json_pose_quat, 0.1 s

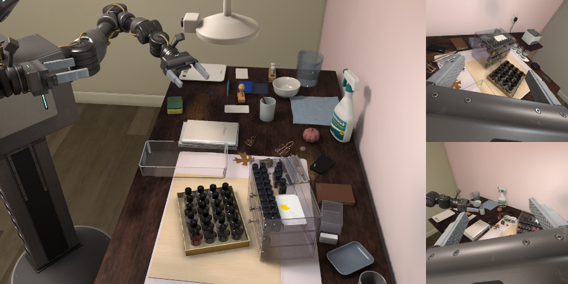R 397 88 576, 20 98 -7, 96 -18 19, 110. L 335 519 350, 95 -7 -29, -4 -99 12, 110. Camera 1289 -299 1049, -57 55 -61, 69 72 -1
{"right": {"position": [0.397, 0.088, 0.576], "rotation": [0.380, -0.520, -0.514, -0.567], "gripper": 0.110}, "left": {"position": [0.335, 0.519, 0.350], "rotation": [0.060, 0.803, 0.019, 0.592], "gripper": 0.110}}

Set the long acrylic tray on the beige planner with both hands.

{"right": {"position": [0.397, 0.088, 0.554]}, "left": {"position": [0.335, 0.519, 0.328]}}
